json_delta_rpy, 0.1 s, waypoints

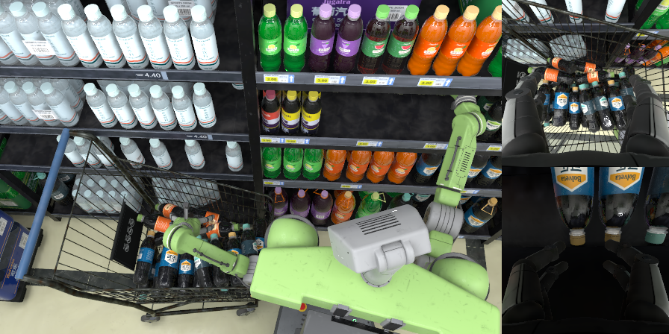R 866 -201 1270, 99 16 -1, -16 99 0, 59, tips 18 -37 147, 18 37 147, -18 37 146, -18 -37 146. L 208 585 953, 53 16 -83, 20 -98 -6, 126, tips 18 74 147, 18 -74 147, -18 -74 147, -18 74 147. Base. Camera -257 151 2432, 44 17 -88, 27 -96 -5

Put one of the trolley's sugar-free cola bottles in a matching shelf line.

{"right": {"position": {"x": -105.6, "y": 41.3, "z": -1.1}, "rotation": {"roll": 0.1, "pitch": -0.3, "yaw": 0.6}, "grip": 0.47, "thumb": {"thumb_x": 0.0, "thumb_y": 0.1, "thumb_z": 0.0}, "index": {"index_x": 0.0, "index_y": 0.2, "index_z": 0.0}, "middle": {"middle_x": 0.0, "middle_y": 0.3, "middle_z": 0.0}, "ring": {"ring_x": 0.0, "ring_y": 0.2, "ring_z": 0.1}}, "left": {"position": {"x": 0.1, "y": 0.1, "z": -0.1}, "rotation": {"roll": -0.4, "pitch": -0.8, "yaw": 0.4}}, "base": {"forward": 0.0, "left": -0.4, "turn_left": 0.0}}
